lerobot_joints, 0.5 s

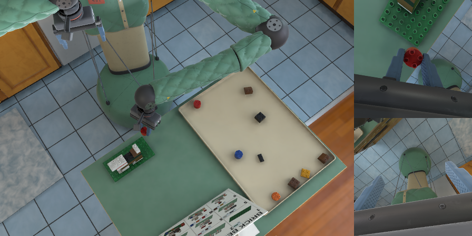R joints 115 40 -75 125 -56 103 -89, 490 -83 450, 0 0 -100, 0 -100 0, 110. L joints 90 39 -98 120 77 -71 38, 671 32 62, 17 -19 -97, -71 -70 1, 30. Torso joints 660. Camera 1204 78 1335, -40 7 -91, 22 97 -3
{"right_j1.pos": 115.4, "right_j2.pos": 40.2, "right_j3.pos": -74.8, "right_j4.pos": 125.0, "right_j5.pos": -55.9, "right_j6.pos": 103.1, "right_j7.pos": -88.5, "right_grip.pos": 100, "left_j1.pos": 90.0, "left_j2.pos": 39.1, "left_j3.pos": -97.7, "left_j4.pos": 120.0, "left_j5.pos": 76.9, "left_j6.pos": -71.2, "left_j7.pos": 37.7, "left_grip.pos": 28, "t1.pos": 660.1}

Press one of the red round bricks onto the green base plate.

{"right_j1.pos": 115.4, "right_j2.pos": 40.2, "right_j3.pos": -74.8, "right_j4.pos": 125.1, "right_j5.pos": -55.8, "right_j6.pos": 103.0, "right_j7.pos": -88.5, "right_grip.pos": 100, "left_j1.pos": 88.1, "left_j2.pos": 35.6, "left_j3.pos": -98.1, "left_j4.pos": 116.2, "left_j5.pos": 74.6, "left_j6.pos": -70.5, "left_j7.pos": 38.8, "left_grip.pos": 19, "t1.pos": 660.0}
